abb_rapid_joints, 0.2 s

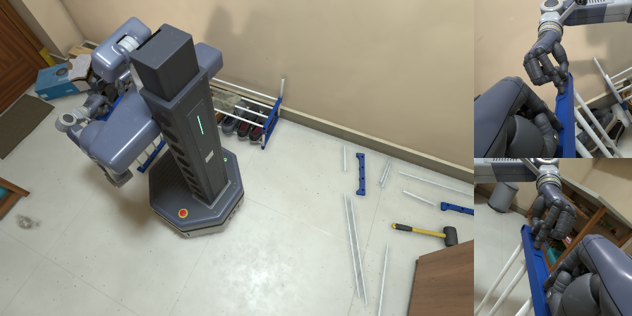R joints 49 34 -48 99 87 -87 -50, 440 -95 571, 5 47 -88, 25 85 46, 0, tips 21 44 80, 17 48 124, 6 44 74, -10 40 67, -22 38 60. L joints 12 23 -16 103 67 -90 -46, 431 7 571, 6 -48 -88, -24 85 -48, 0, tips 21 -44 81, 17 -51 125, 7 -43 74, -10 -40 66, -23 -39 60. Torso joints 170. Base. Camera -592 334 1586, 31 -37 -88, -82 -56 -5
T_ROB_R: MoveAbsJ [49.1,34.0,-47.8,98.6,86.8,-86.6,-49.7], vmax, fine, tool0;
T_ROB_R: g_MoveTo 0.0;
T_ROB_R: Set_thumb [21.4,43.7,80.3];
T_ROB_R: Set_index [17.1,48.0,124.5];
T_ROB_R: Set_middle [5.9,43.9,74.5];
T_ROB_R: Set_ring [-9.8,39.9,66.6];
T_ROB_R: Set_little [-22.1,38.3,59.8];
T_ROB_L: MoveAbsJ [12.1,23.0,-16.1,103.0,66.9,-89.6,-46.2], vmax, fine, tool0;
T_ROB_L: g_MoveTo 0.0;
T_ROB_L: Set_thumb [20.9,-44.1,80.6];
T_ROB_L: Set_index [16.7,-50.9,125.5];
T_ROB_L: Set_middle [6.6,-43.4,74.5];
T_ROB_L: Set_ring [-9.8,-39.9,65.9];
T_ROB_L: Set_little [-22.5,-38.6,59.7];
Set_torso [170.3];
Set_base [0.0,0.0,0.0];

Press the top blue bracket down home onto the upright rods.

T_ROB_R: MoveAbsJ [48.5,34.4,-48.1,98.0,85.6,-86.8,-49.2], vmax, fine, tool0;
T_ROB_R: Set_thumb [21.8,44.0,80.3];
T_ROB_R: Set_index [21.8,30.6,116.1];
T_ROB_R: Set_middle [5.9,43.9,74.4];
T_ROB_R: Set_ring [-9.6,39.6,66.6];
T_ROB_R: Set_little [-22.1,38.3,59.7];
T_ROB_L: MoveAbsJ [11.4,23.9,-16.6,101.9,65.1,-90.2,-45.1], vmax, fine, tool0;
T_ROB_L: Set_thumb [21.3,-44.2,81.3];
T_ROB_L: Set_index [23.7,-20.9,108.5];
T_ROB_L: Set_middle [6.6,-43.4,74.4];
T_ROB_L: Set_ring [-9.8,-39.9,66.6];
T_ROB_L: Set_little [-22.2,-38.6,59.9];
Set_torso [168.2];
Set_base [0.1,0.0,0.0];
